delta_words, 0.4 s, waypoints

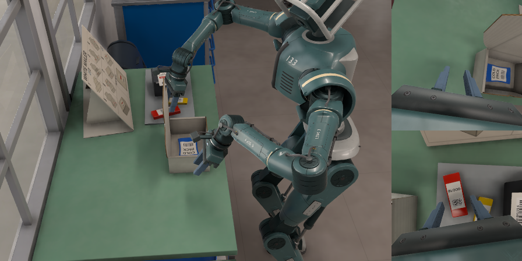R -142 1143 1557, -29 95 -12, -36 0 93, 62. L -28 1078 1127, -50 86 8, 0 -9 100, 34. Base. Camera 2044, -2 64 77, 100 3 0

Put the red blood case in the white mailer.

R left 6 down 25 near 4 tipaway 0 close 6 L left 1 near 1 tipaway 0 open 1 B501500500
